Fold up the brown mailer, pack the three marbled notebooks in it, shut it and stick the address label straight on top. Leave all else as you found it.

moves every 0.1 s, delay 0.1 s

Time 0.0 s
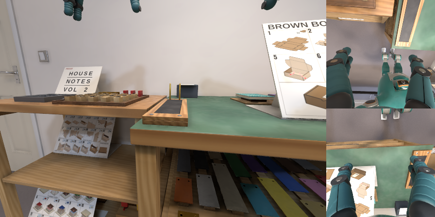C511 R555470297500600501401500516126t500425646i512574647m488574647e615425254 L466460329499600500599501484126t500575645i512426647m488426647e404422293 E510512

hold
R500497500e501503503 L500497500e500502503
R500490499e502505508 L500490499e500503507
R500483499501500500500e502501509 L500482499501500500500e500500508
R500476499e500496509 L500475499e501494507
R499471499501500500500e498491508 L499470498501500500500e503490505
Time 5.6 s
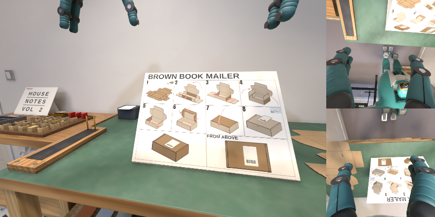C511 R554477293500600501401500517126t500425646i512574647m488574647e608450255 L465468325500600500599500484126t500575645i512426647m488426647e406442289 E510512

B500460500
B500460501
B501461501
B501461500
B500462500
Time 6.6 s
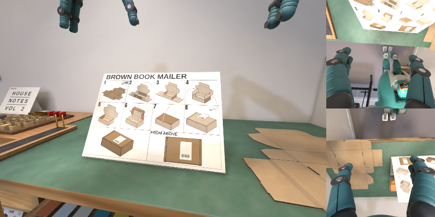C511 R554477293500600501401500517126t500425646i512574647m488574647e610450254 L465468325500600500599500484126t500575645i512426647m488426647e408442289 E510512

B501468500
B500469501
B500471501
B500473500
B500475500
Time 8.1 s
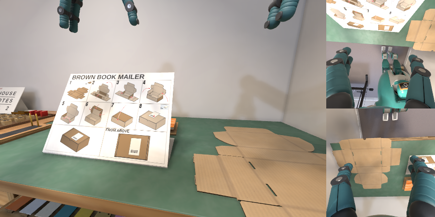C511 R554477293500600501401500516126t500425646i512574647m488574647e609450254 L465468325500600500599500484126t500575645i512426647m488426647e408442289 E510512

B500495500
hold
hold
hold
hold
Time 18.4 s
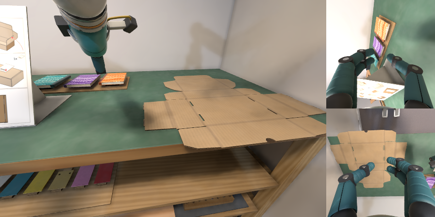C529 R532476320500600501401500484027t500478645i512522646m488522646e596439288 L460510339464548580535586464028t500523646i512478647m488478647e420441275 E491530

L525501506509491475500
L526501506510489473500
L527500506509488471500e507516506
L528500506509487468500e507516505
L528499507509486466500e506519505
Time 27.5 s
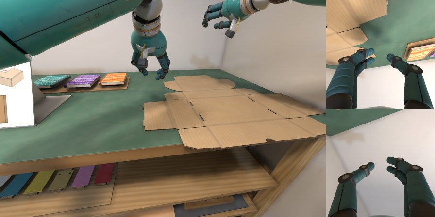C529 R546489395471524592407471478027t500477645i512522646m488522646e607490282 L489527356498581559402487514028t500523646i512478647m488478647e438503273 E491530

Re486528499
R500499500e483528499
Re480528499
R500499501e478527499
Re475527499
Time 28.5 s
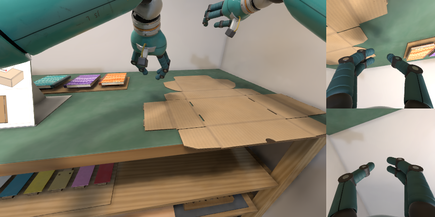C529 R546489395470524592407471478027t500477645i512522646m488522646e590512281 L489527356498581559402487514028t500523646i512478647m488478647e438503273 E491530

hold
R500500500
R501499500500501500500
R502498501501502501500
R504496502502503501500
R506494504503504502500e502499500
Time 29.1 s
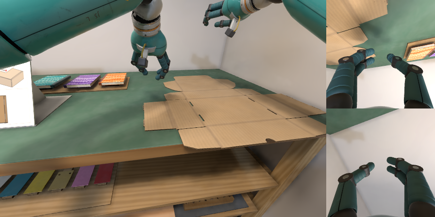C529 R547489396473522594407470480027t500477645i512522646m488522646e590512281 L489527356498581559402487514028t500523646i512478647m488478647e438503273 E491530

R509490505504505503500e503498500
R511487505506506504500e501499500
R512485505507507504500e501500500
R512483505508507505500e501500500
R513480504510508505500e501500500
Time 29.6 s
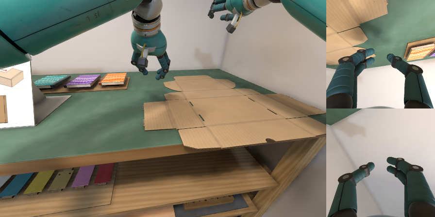C529 R553481399482510598407465487027t500477645i512522646m488522646e591511282 L489527356498581559402487514028t500523646i512478647m488478647e438503274 E491530

R513476503512508506500e501499500
R512474501513506506500e501499499
R511472499514505506500e500500500
R509470497515504506500e500500500
R505470495516502506500e501500500
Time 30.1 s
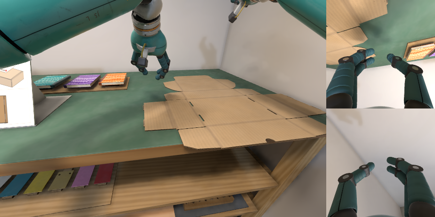C529 R560467399493485599410458488027t500477645i512522646m488522646e592511281 L489527356498581559402487514028t500523646i512478647m488478647e438503274 E491530

R502468493517500505500e501499500
R498469491517498504500e500500500
R494471489516495503500e500500500
R489473487515493502500e501500500
R485476486514491501500e501499500
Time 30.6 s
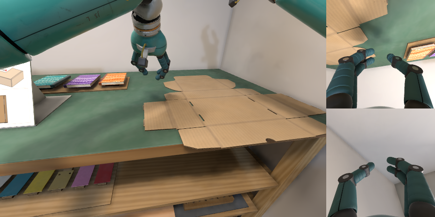C529 R558449393490456589414458470027t500477645i512522646m488522646e592510282 L489527356498581559402487514028t500523646i512478647m488478647e438503274 E491530

R481481486512490499500e501500500
R478485486510489497500e501499500
R476492487507488495500e501500499
R476496488505487494500e501500499
R476503490502487493500e501500499
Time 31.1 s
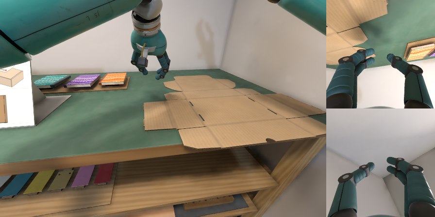C529 R545442386469444577421470446027t500477645i512522646m488522646e593509282 L489527356498581559402487514028t500523646i512478647m488478647e438503274 E491530

R476509494499489492500e501500500
R478511496496490492500e500499500
R480516498494492492500e501499500
R484517500493494492500e501499500
R488522504490496492500e502499500
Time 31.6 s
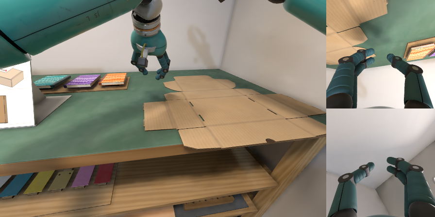C529 R534450384449455574427477436027t500477645i512522646m488522646e594509281 L489527356498581559402487514028t500523646i512478647m488478647e438503273 E491530

R492522506489498493500e502498500
R497521507490500494500e502498500
R501521508490502494500e502498500
R504521510489504495500e502499500
R506517510490505497500e501498501
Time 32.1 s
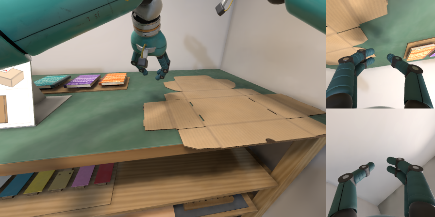C529 R532463389447478582423472443027t500477645i512522646m488522646e595508281 L489527356498581559402487514028t500523646i512478647m488478647e438503273 E491530

R508516509491505498500e501499500
R510514508492506498500e501499500
R511513508493507499500e501500500
R510511507495506499500
R510508506496506499500e500500500
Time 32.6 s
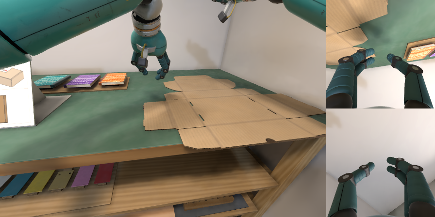C529 R537469393455489589417468454027t500477645i512522646m488522646e595508281 L489527356498581559402487514028t500523646i512478647m488478647e438503274 E491530

R509505505496505500500e501498500
R507504504497504500500e500499500
R505504503498503500500
R504503502499503500500e500500500
Re501499500
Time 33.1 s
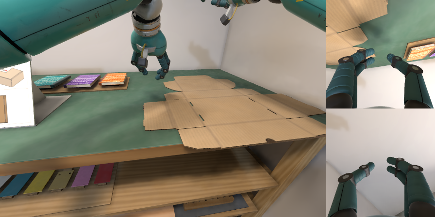C529 R541472395462494592414466462027t500477645i512522646m488522646e596508281 L489527356498581559402487514028t500523646i512478647m488478647e438503273 E491530

hold
hold
R510509495493502498500
R521519490486505495500
R526522488484507494500
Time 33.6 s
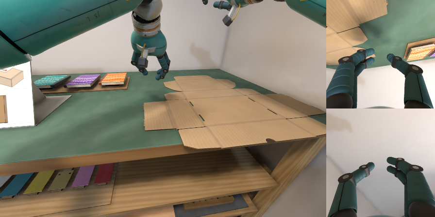C529 R546476393465504594412465469027t500477645i512522646m488522646e599507280 L489527356498581559402487514028t500523646i512478647m488478647e438503273 E491530

R526523488484507494500
R525523489484506494500
R525523489483506494500e517487496
R526523489483507494500e515486497
R525522490484507494500e512487498
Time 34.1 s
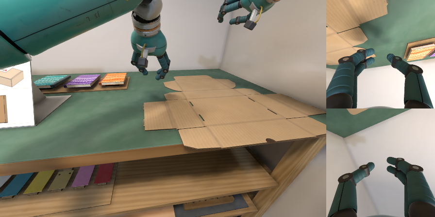C529 R561490386480538590405470492027t500477645i512522646m488522646e607502277 L489527356498581559402487514028t500523646i512478647m488478647e438503274 E491530

R525522490483506494500
R525524490483506494500
R525523489484507494500
R525523490484507494500
R526522490483506494500
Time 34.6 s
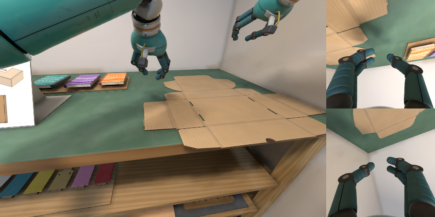C529 R574502381495562578403479510027t500477645i512522646m488522646e611497276 L489527356498581559402487514028t500523646i512478647m488478647e438503274 E491530

R525523490483506494500
R525523490483507494500
R525523490484507493500
R526523491484507493500
R525524491484507494500
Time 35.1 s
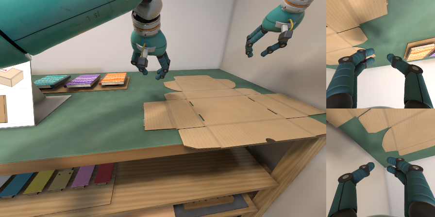C529 R588515375511583555403496525027t500477645i512522646m488522646e611492279 L489527356498581559402487514028t500523646i512478647m488478647e438503274 E491530

R524523491484506494500
R525524490483506494500
R525524490483507494500
R523522491485507494500
R515513495491504496500
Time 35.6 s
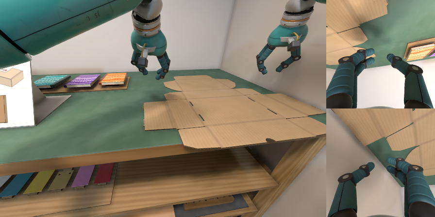C529 R602529369526593524408517535027t500477645i512522646m488522646e606490283 L489527356498581559402487514028t500523646i512478647m488478647e438503274 E491530

R505504498
hold
hold
R502518502 L500520498e491501498
R503534503 L500538495500501500500e484501497
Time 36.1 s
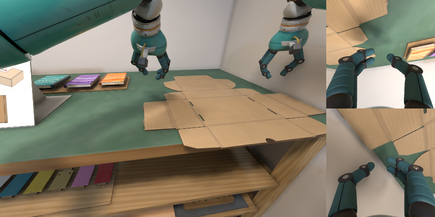C529 R603535369527593523408518535027t500477645i512522646m488522646e605490284 L489532355498581559402487514028t500523646i512478647m488478647e437503273 E491530

R503536502 L499542495e484501498
R502524502 L500532496e490502498
R501517501 L500523497e495502498
R500511500 L500514499e497500499
R500506500 L500507500
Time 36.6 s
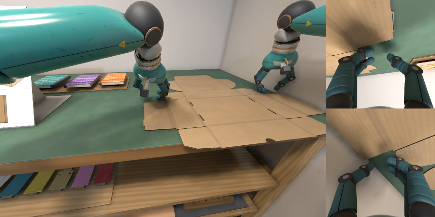C529 R604545370527593524408518536027t500477645i512521646m488522646e604495283 L489545354498580559402487515027t500523646i512479646m488478647e432503273 E491530

hold
Li500498501
Ri500502501
Ri500502502
Ri500503502 Li500497502
R500503499 Li500496502
R497502494i500504502 L499503496
R493501489 L498502490
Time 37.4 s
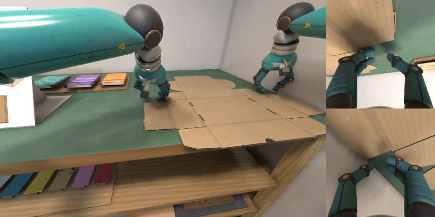C529 R604545370527593524408517536026t500477645i512520646m488522646e604496282 L489545354499580559402488515027t500523646i512480646m488478647e432503273 E491530

R487501482499499500500i500505502 L491502482498500501500i500495502
R481501477499497500500i500506503 L483502477497499501500
R478502475499496500500 L478502475497498502500i500495502
R477502477499496500500i500507502 L478503476497498502500
R478503478499496500500i500507502 L477503478497498501500
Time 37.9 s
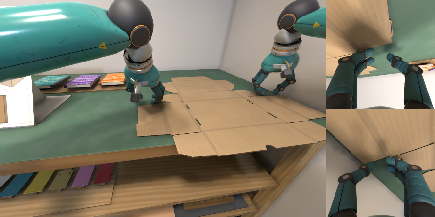C529 R595544360526593525407517532026t500477645i512520647m488522646e610499276 L483544344497582557402487513028t500523646i512477647m488478647e422506269 E491530

R478503478499496500500i500508502 L477504479497497501500i500498501
R478503479499496500500 L476504479497497502500i500499501
R477503481499496500500i500508502 L476504480496498502500i500500501
R477503482499496500500i500509502 L476504481496497502500i500501500
R477503483499496500500 L476504483497497502500i500502500
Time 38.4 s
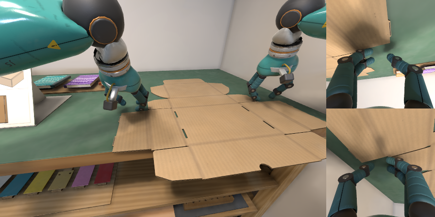C529 R583544349524593527405517525027t500477645i512520647m488522646e612502273 L470544332494585553401488509029t500523646i512475648m488478647e411509263 E491530

R477503484499496500500i500509502 L475504484497497502500
R476503485499496500500 L475504485497497502500i500502500
R476503486499496499500 L475504486497496501500i500502500e482498490
R476503487499496499500 L475504487496496501500i500502500
R476504488499496500500 L475503488496496502500
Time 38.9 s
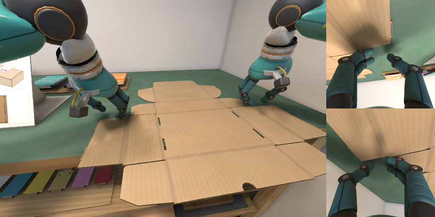C529 R572544342522593528403518518027t500477645i512522647m488522646e609505273 L459544325491586550401487504028t500523646i512477647m488478647e401508257 E491530

R476504490500496500500 L475503489497496502500
R475503491500496500500i500509502e491502506 L475503490497496501500
R475503491499497500500e493496508 L474503491497496501500i500501500
R475503493499496500500e491497509 L474503492497495501500
R477503494499496500500 L476503494497495501500
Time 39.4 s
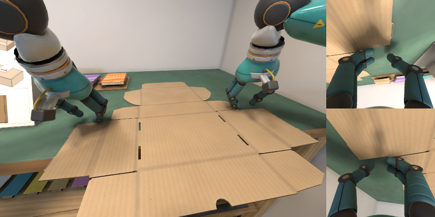C529 R559544337520593530402517512027t500477645i512522647m488522646e605505277 L446545320487589545401487498028t500523646i512478647m488478647e393507251 E491530

R485504496 L485503496
L493503499
Ri500509502
hold
R499501500t500503500i500501501m500496500 L498501500
R499486500t500504500i500497500e501490505 L498492500i500500501
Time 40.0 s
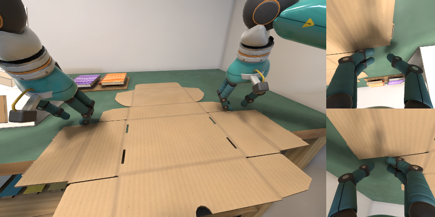C529 R554544336519594530402517510027t500477645i512521646m488522646e603506278 L441545319485589542401487495027t500523646i512478646m488478647e391507250 E491530

R499472500t500504500i500496500m500496500e504477510 L502483499500500500500
R500475504497503505500t500504500i500495500m500496500e504479507 L518482491502503494500
R500491507493506512500t500501500i500498500m500499500 L536492481503505488500
R500498509492507515500t500506498i500495499m500495499 L544497476504506485500
R500499510492508515500t500501500i500497500m500498500 L545498476504506484500
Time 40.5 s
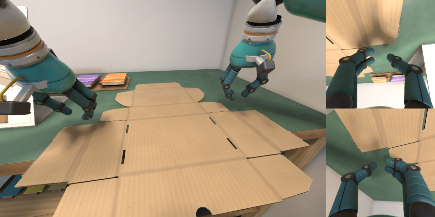C529 R553536338507597521401504515016t500483645i512517646m488516646e605500280 L454539312501589546400501500028t500523646i512478647m488478647e392509248 E491530

R499498510492508515500t500507498i500494498m500495498 L544497477504506484500i500500499
R500499510492507515500t500498501i500501500m500501500 L545497477504506484500
R500500509493507515500t500505499i500496499m500496499 L545498477504507484500e509520489
R500500509493508514500t500497501i500502501m500502501 L544498476504507484500e509521488
R500499509492508514500 L544498477505506484500e512523487
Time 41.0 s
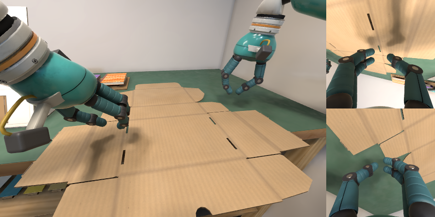C529 R553535343482598508407480530008t500487644i512513646m488513645e604501280 L479537299532580551405529513027t500523646i512479646m488478647e397520243 E491530

R500499510492507515500t500496501 L545498477504506483500e516526484
R500499510493507515500m500501501 L545497477504507483500e525534476
R500500509493508515500 L544498477504506484500e528535472
R500500509492508515500 L540502480504505487500e531533470
R500499509492507514500 L536505485504504490500e528527472
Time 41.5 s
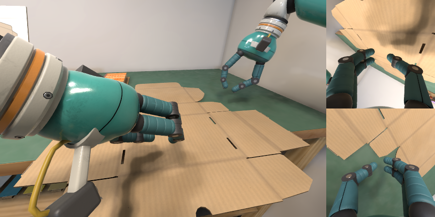C529 R552534347458591499419463545014t500484645i512515646m488515647e601503281 L501535288556564552418552525027t500523646i512479646m488478647e410537231 E491530

R499500509492507514500 L528511491502503493500e521518480
R499500509493508515500 L521514496e513510488
R500500509493508515500 L516516498e510507492
R500500509492508515500 L514515499500500499500e509506494
R499501509492507514500 L508511500
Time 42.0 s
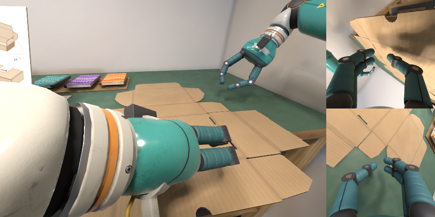C529 R551533352434575495438451562014t500484645i512515646m488515647e597504282 L515542285563558551424557529027t500523646i512478646m488478647e419543224 E491530

R499500509493507515500 L503505500
R499499509493508515500 L500506499
R500500509492508514500 L500512499e503505487
R499499509492508515500 L500515500e505506484
R499500508492508515500 L500514502e504505486
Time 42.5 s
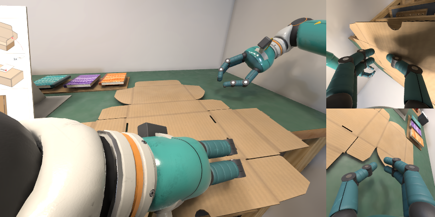C529 R551532357416554495462447576014t500484645i512515646m488515647e593503285 L516546284564558551424558529026t500522645i512478646m488478647e421545220 E491530

R499501509493508514500 L499510501t500502500e502503492
R496501508493507514500
R484504505495504511500 Lt500503500
R471505503498502506500 Lt500503501
R464508501499500504500
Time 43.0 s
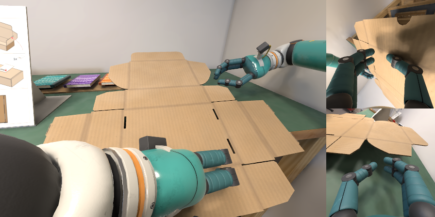C529 R545533361405532500484450585014t500484645i512515646m488515647e587505287 L516549285564558551424558529026t500522645i512478646m488478647e421546218 E491530

R464508500499500504500
R463508500500501505500 L500500501t500503501
R466508500500501505500
R479505500 Lt500502501
R493501501
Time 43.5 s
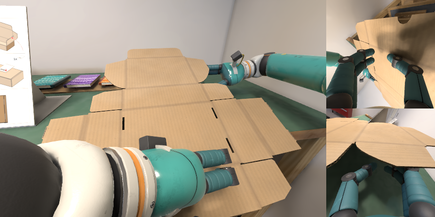C529 R527537361403524501488450586014t500484645i512515646m488515647e579510287 L516549285564558551424558529028t500523646i512478646m488478647e421546218 E491530

hold
hold
L500488502
L499475506t500501500
R500500500 L498470519t500500499
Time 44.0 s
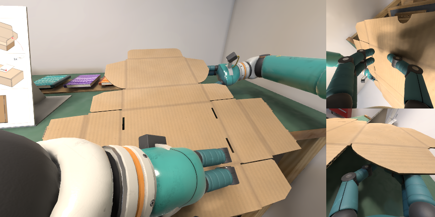C529 R526537361403524501488450586014t500484645i512515646m488515647e579510287 L516546285563558551424558529029t500525646i512478646m488478647e422545221 E491530

L496475532t500499499e501487536
L494483542t500499500e498484536
L493493544t500499500e497485529
L494504536
L495513525
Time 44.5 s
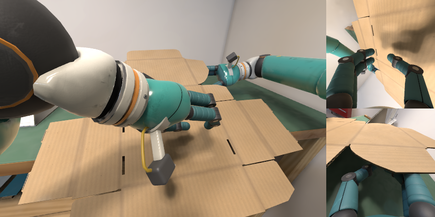C529 R526537361403524501488450586014t500484645i512515646m488515647e579510286 L513537304564558551424558529028t500524646i512478646m488478647e422538237 E491530

L498518512
R500499498500499500500 L499520504
R501494490503493500500 L500516500
R503489481507487501500 Lt500506502
R504487476509484500500 Lt500508503
